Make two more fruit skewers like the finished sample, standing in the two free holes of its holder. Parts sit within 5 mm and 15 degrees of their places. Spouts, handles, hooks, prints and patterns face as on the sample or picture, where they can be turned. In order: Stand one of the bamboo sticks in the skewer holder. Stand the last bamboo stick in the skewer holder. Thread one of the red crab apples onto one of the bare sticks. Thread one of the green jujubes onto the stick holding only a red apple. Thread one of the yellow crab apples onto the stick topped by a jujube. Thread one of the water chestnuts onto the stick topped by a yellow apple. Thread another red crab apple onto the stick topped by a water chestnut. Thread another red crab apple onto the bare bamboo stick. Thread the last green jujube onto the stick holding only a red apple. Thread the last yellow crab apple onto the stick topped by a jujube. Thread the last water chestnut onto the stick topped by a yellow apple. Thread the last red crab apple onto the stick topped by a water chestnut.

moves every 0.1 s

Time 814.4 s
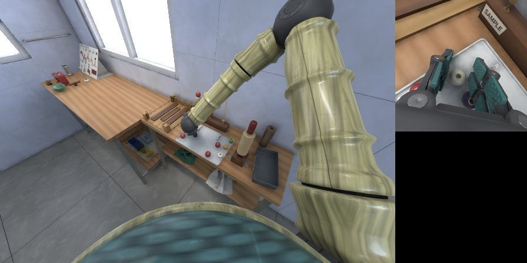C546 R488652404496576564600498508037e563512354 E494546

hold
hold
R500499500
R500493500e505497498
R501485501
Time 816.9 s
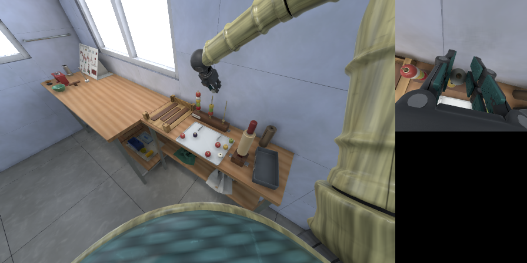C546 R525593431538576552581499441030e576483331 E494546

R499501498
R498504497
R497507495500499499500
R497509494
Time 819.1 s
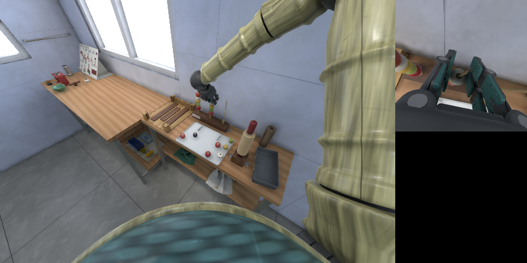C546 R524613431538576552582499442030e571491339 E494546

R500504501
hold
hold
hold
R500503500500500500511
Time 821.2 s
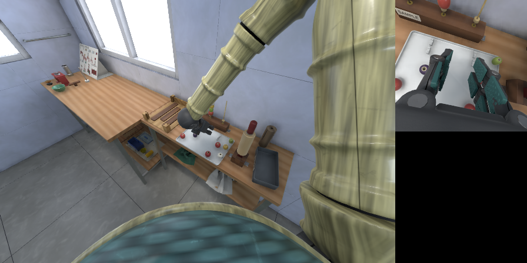C546 R513630379538576553582500442041e555485335 E494546

R501520450
R501518456
R500515464
R500511474
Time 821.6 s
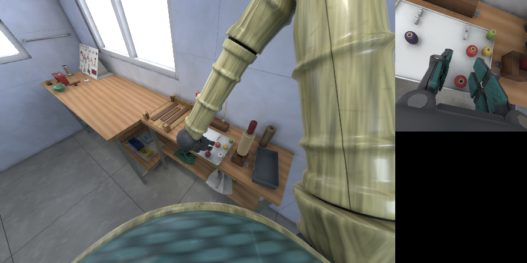C546 R513638360538576553582499442041e547487336 E494546

R500507483
R500503491
R500501497
hold
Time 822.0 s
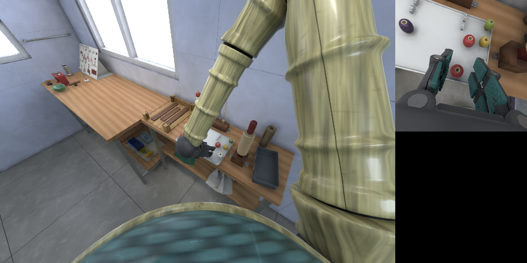C546 R513640355538576552582499442041e544488337 E494546

R499500500
hold
R500501500
R501504501
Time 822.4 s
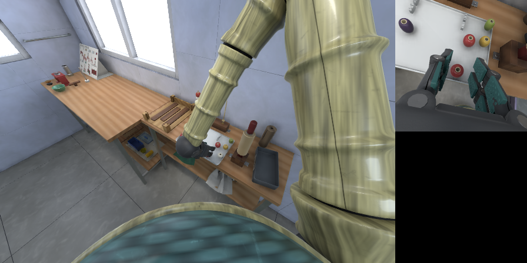C546 R513640355538576552582499442041e544489337 E494546

R502510504
R504517506e501516514
R505520507499501500500e501518516
R504519506
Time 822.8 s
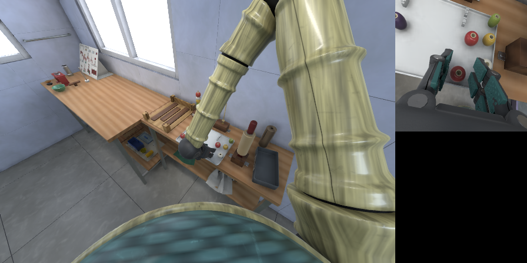C546 R515648357538577551581499441041e544495342 E494546

R503514504
R501508502
R501503501
hold
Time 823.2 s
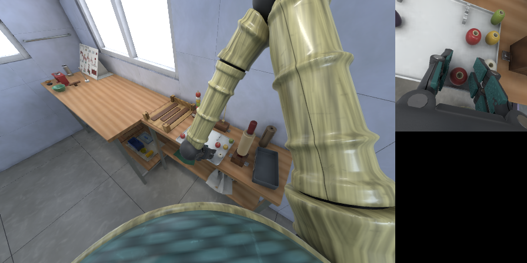C546 R516651359538577551581499441041e543498345 E494546

R500500500
R499499500500500500486
hold
R500500500
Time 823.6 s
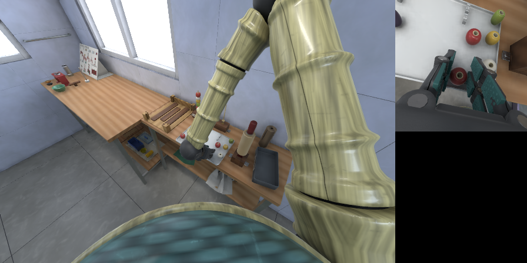C546 R516651359538577551581499441031e543498345 E494546

hold
R500499500
R500494500
R500486500
R500473504
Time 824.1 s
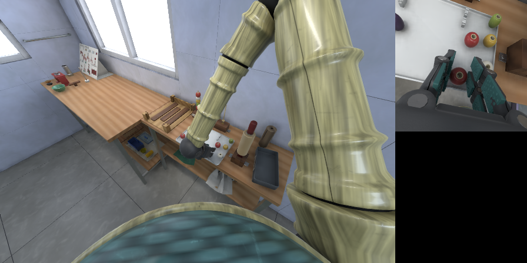C546 R516647359538577551581499442031e544495343 E494546

R500464510
R500462522
R500465534
R500467541
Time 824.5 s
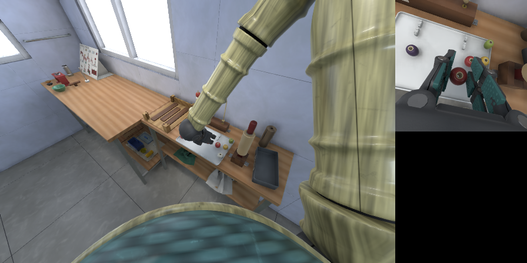C546 R516631370538577551581499441031e554484334 E494546

R500467542
R501467542
R501468542
R501469541
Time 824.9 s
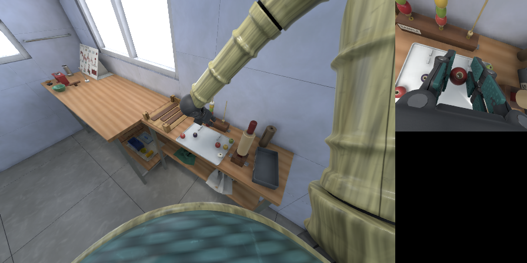C546 R516617389538577551581498441031e562479328 E494546

R500468541
R500467541
R500468541
R501469542
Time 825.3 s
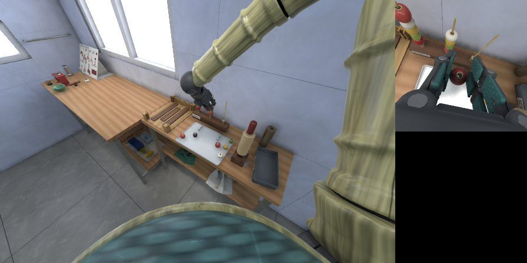C546 R516603407538577551581498441031e568478327 E494546

R503470543
R508476541
R513482539
R516489533
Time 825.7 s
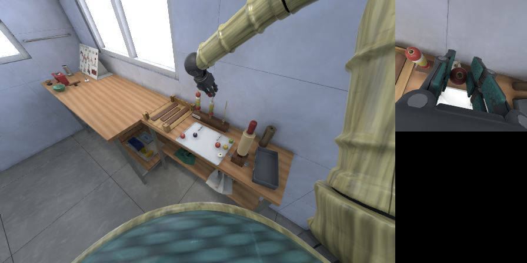C546 R520593425539577551581498441031e572481329 E494546

R515494525501499500500
R510498516
R506499510
R503500504
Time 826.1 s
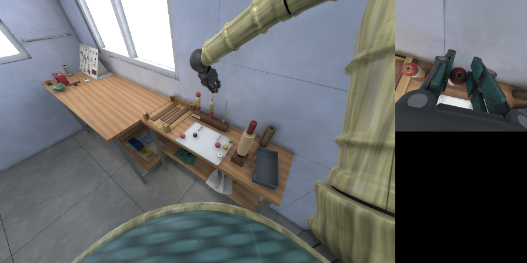C546 R525592431538577552581499442031e575483330 E494546

R502500501
hold
hold
R499502498500500500504
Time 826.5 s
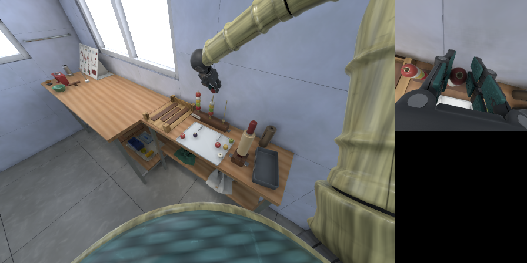C546 R525592431538577552581499442031e576483331 E494546

R499505497
R499508497
R499510497
R499512498
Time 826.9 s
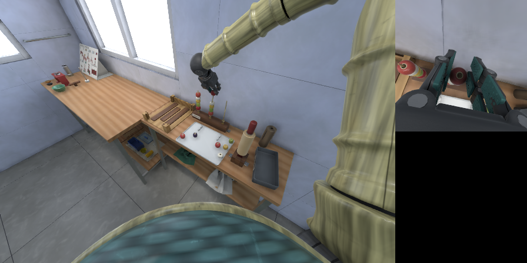C546 R525596430538577552581499442031e575484331 E494546

R499513499
R497516501
R496520501
R495522502
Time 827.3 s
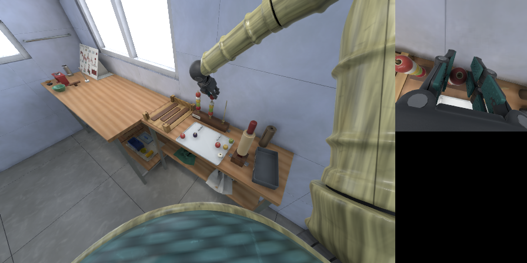C546 R524604430538577552581499442031e573487335 E494546

R495520502
R496514501
R498509500
R499504500500500501500
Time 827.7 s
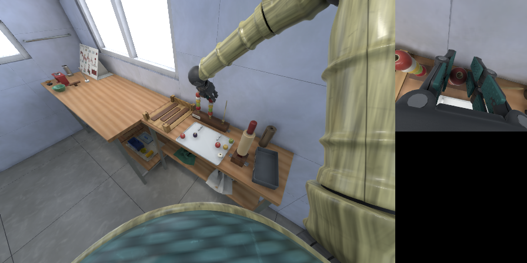C546 R522608431538576552581499442031e570489338 E494546

R499504501
R499504501
hold
hold
R500503500
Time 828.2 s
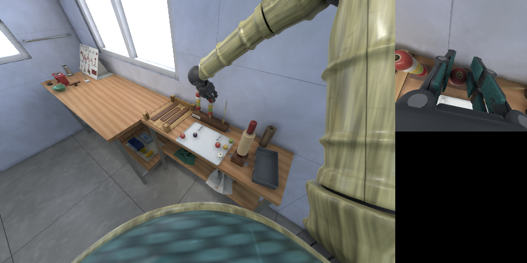C546 R522608431538576552581499442031e570490338 E494546

R500502500
R500501500
R500501500500500500511
hold
hold
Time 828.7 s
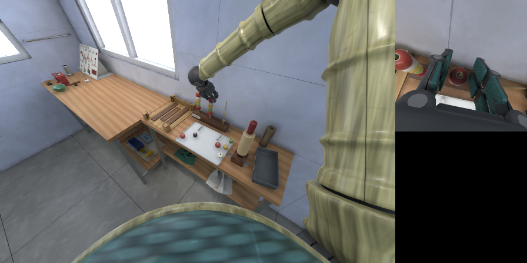C546 R522609431538577552581499442042e570489338 E494546

hold
R500499499
R497500495
R492500489
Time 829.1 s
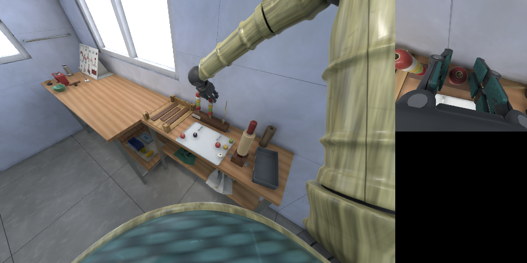C546 R521609430538577552581499442042e570489337 E494546

R485501480
R480503471500500500497
R482509463500501500500
R489515458500503500500
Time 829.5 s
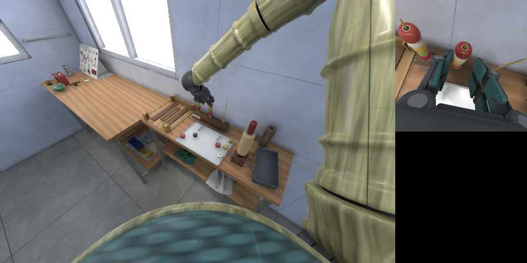C546 R515611418538576552581500442039e565486335 E494546

R500521458500508500500
R510526460499513500500
R515528460499516500500
R515529460499518500500
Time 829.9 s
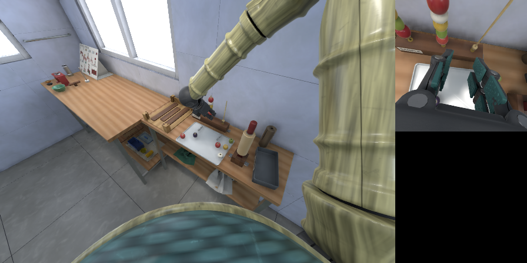C546 R517621400546577545570500429039e560486335 E494546

R514528460499519500500
R514528460500519500500
R514526463500518500500
R512524466499518500500
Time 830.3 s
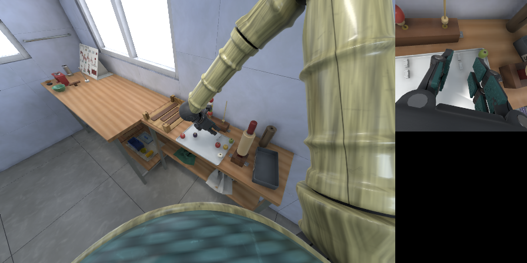C546 R524633383556577531549500413039e555490339 E494546

R510519473499518500500
R508514480499516500500
R505509487499512500500
R503505492500507500500
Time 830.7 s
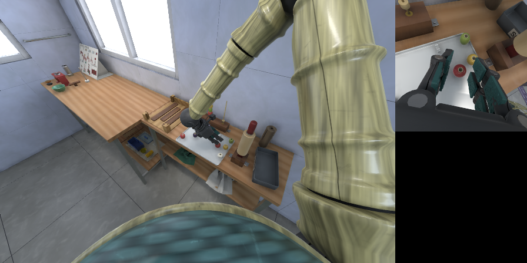C546 R527640374562577517527499404039e553494343 E494546

R501502497500503500500
hold
hold
R502502500
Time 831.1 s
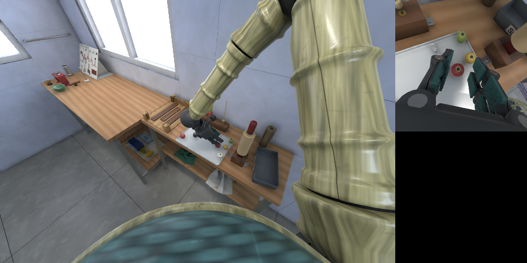C546 R527640373562577515525500403039e553495343 E494546

R503506501
R506513502
R508519502
R508520502
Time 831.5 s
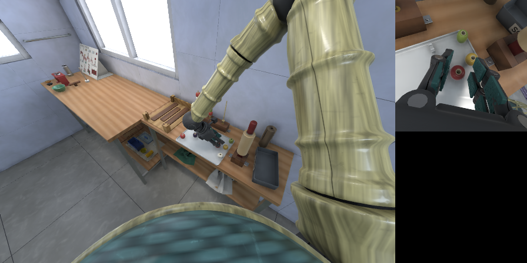C546 R530646374562577515525499403039e553498346 E494546

R507517502
R505511501
R502505500
hold
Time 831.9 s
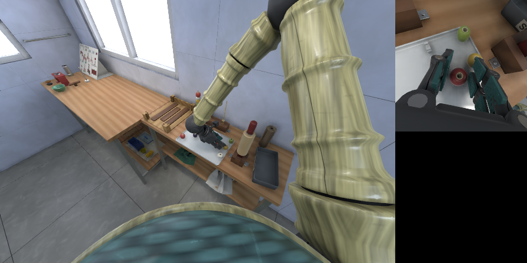C546 R532651374562577515525499403039e553502348 E494546

hold
R499500500500500500488
hold
hold
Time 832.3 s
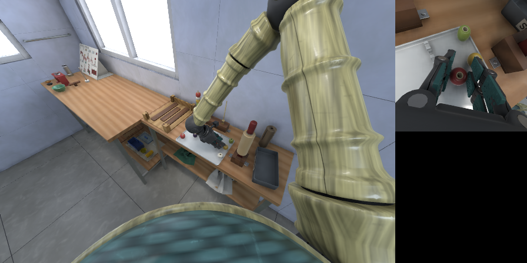C546 R532651374562577515525499403032e553502348 E494546

hold
R500498500
R500493500
R500486500e501489492
R500473502
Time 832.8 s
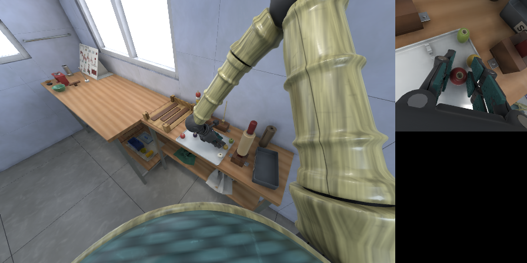C546 R532648374562577515525499403032e553499346 E494546

R501461506
R503456515500497499500
R503456524500493499500
R503456529500488500500
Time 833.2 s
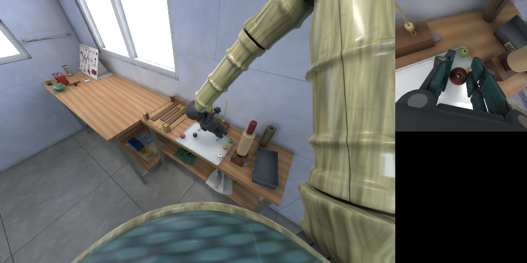C546 R533630381561577519530499405032e561489338 E494546

R503456530500484500500
R504456530500483500500
R505456530501482500500
R505456530501482500500
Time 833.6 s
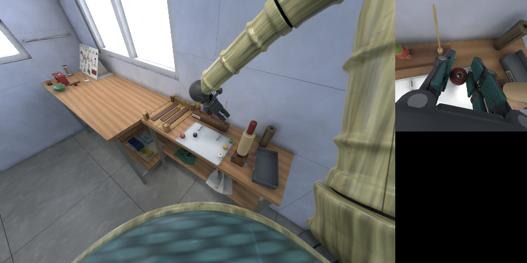C546 R535611394554577533553499415032e573480328 E494546

R505457530501482499500
R508463532500482499500
R512472533500482500500
R515482531501485500500
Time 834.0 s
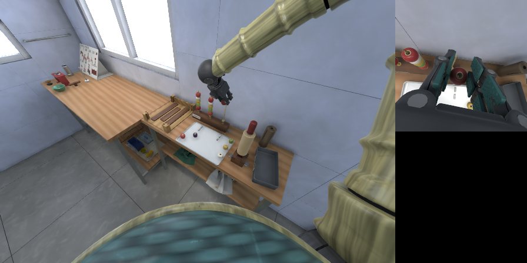C546 R538595408544577546574499432032e587477320 E494546

R515491525501488500500
R510497517500492500500
R506499510
R503499504
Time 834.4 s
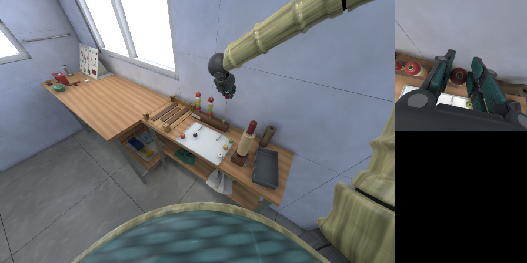C546 R543592416538577551581499442032e594479319 E494546

R501500501501500500500
hold
hold
R499502499500500500504
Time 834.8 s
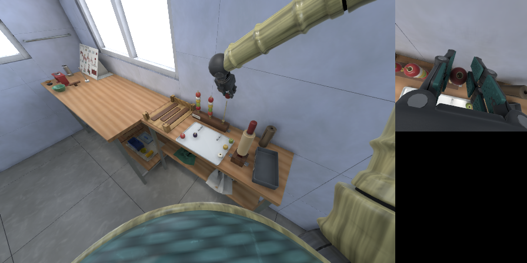C546 R544592416538576552581499442032e594479319 E494546

R499504499
R498507499
R498510499
R498512499
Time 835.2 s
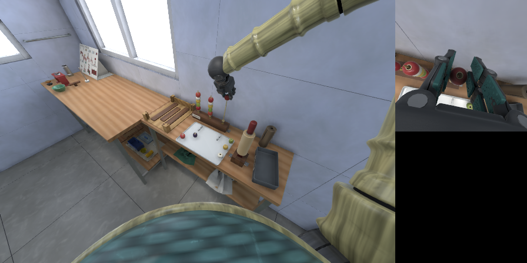C546 R543595416538576552581499442032e593480321 E494546

R499513500
R500515500
R500518500
R500524500
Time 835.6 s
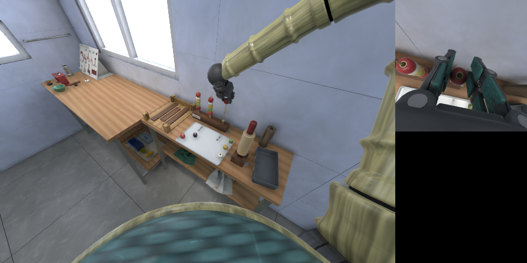C546 R543602416538576552581499442032e592482324 E494546

R500529500
R501532500
R501533500
R501532500
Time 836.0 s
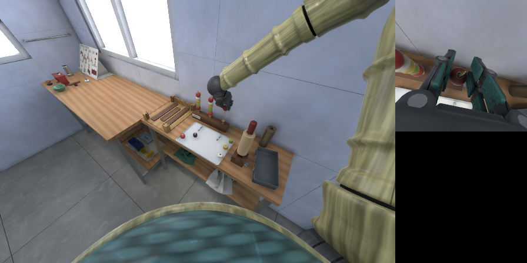C546 R543615416538576552581499442032e589488331 E494546

R500532500
R500532500499500500500
R500530500
R500526500
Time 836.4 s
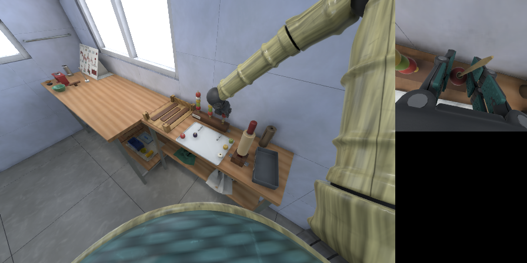C546 R543628416538577551581499442032e586494338 E494546

R500521500
R500514500
R500509500
hold
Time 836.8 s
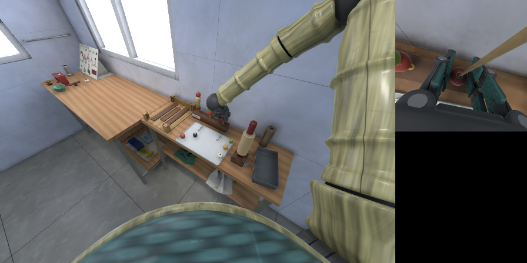C546 R543634416538577552581499442032e584498342 E494546

hold
hold
R500505500500500500511
hold
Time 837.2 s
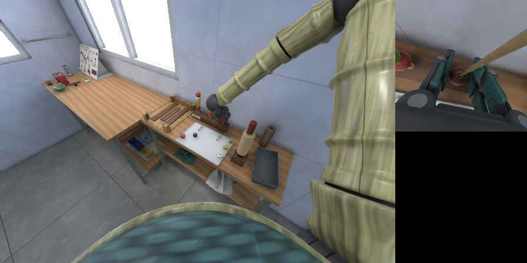C546 R543636416538577552581499442041e584498342 E494546

hold
R501498500
R498498496
R494500491
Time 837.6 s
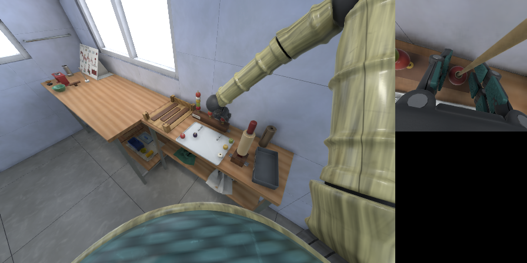C546 R543636415538577552581499442043e584498342 E494546

R487501483
R479502471
R481503461499501500491
R493504457499504499500
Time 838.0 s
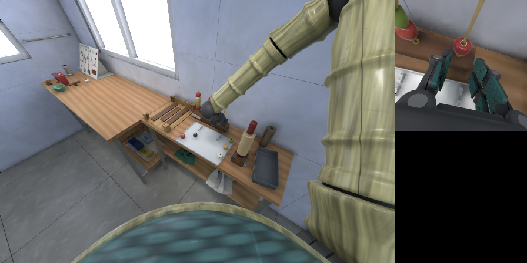C546 R536637404538577551581499442042e579496342 E494546

R509505457498508498500
R522505459496513496500e501498497
R525504465494517495500e500500499
R522503472494518495500e496501502
